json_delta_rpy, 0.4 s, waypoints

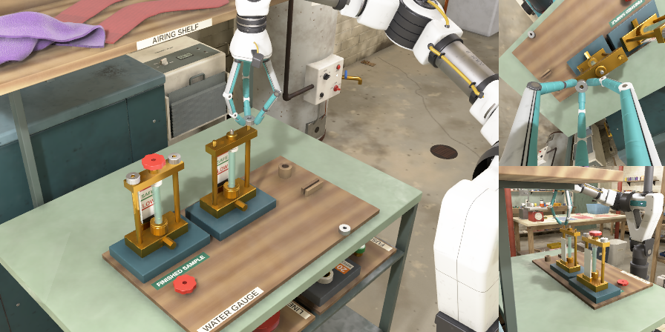R 580 -2 245, 0 1 -100, 91 41 0, 20, tips 0 -17 199, 15 8 199, -14 8 199. Base. Camera -220 805 889, 58 -59 -56, -70 -71 2

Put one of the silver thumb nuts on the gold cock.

{"arm": {"position": {"x": 0.4, "y": -0.3, "z": -11.9}, "rotation": {"roll": -0.3, "pitch": -0.1, "yaw": -0.8}, "grip": 0.03, "thumb": {"thumb_x": 0.0, "thumb_y": 11.7, "thumb_z": -3.8}, "index": {"index_x": -15.6, "index_y": -10.2, "index_z": -6.0}, "middle": {"middle_x": 14.8, "middle_y": -8.0, "middle_z": -5.1}}, "base": {"forward": 0.0, "left": -0.1, "turn_left": 0.0}}
